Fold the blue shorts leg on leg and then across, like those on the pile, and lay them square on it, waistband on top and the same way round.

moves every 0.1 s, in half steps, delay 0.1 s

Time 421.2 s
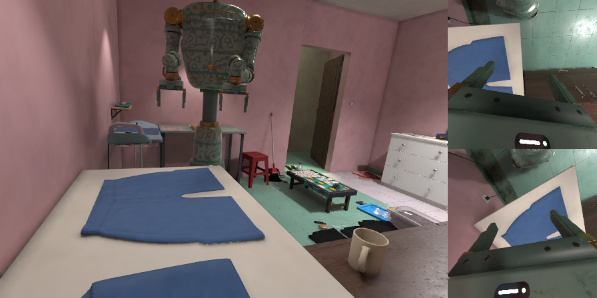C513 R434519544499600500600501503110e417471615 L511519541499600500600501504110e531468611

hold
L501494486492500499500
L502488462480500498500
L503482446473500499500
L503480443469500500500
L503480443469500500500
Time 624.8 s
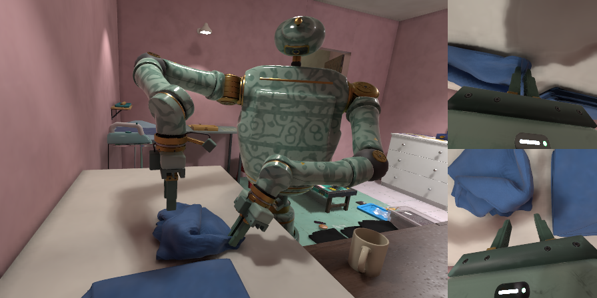C513 R472563374499600503532503405047e443485434 L509594386452588491532508406008e606541408

hold
hold
L500504503
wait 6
R496514493503500500500
R493530482507500502500
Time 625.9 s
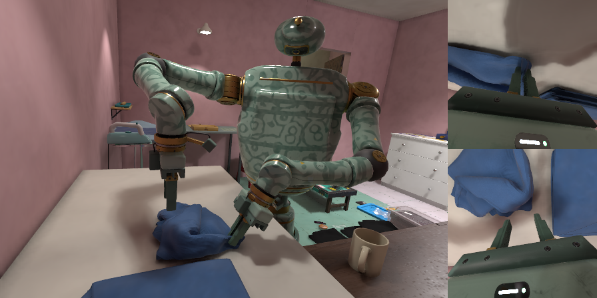C513 R472563374499600504532504405047e444485433 L509594386453588491532508406008e606541408

R492536478508500504500
R492536478508500504500 L501506502
R492536481505500503500
R491536479505500503500
R491534479507500502500
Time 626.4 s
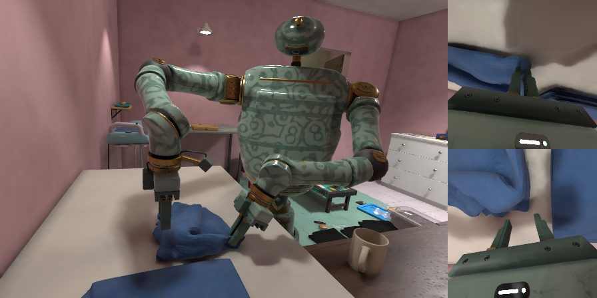C513 R470573368497599511532511406047e451492424 L509594386452588491532508406008e606541409

R494532479507500502500
R496520488
hold
R498498501498500501500
hold
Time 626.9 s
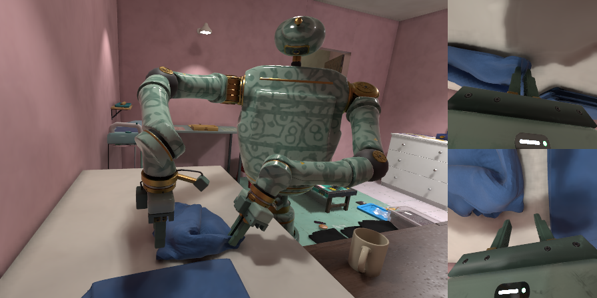C513 R469578365495599515531516406047e455496421 L509594386452588491532508406008e606541409

R502502499
R503512500
R504520499
R504526499
R506526498
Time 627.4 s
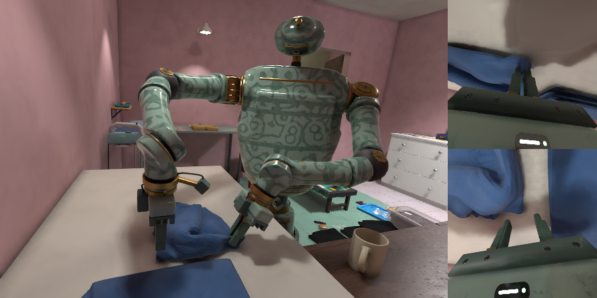C513 R469581365495599515531516406047e456498420 L509594386452588491532508406008e606541409

R507526499
R506526501
R506526501
R504526499
R506526498
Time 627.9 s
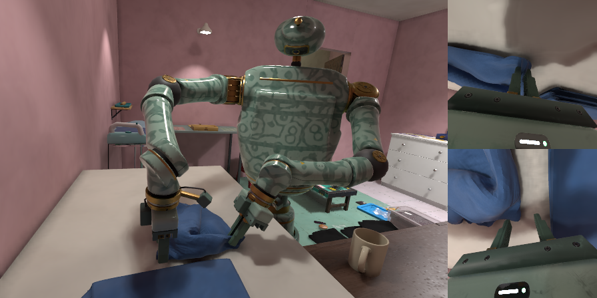C513 R471589364495599515531516406047e458503419 L509594386452588491532508406008e606541409

R507526499
hold
R501504502
hold
hold
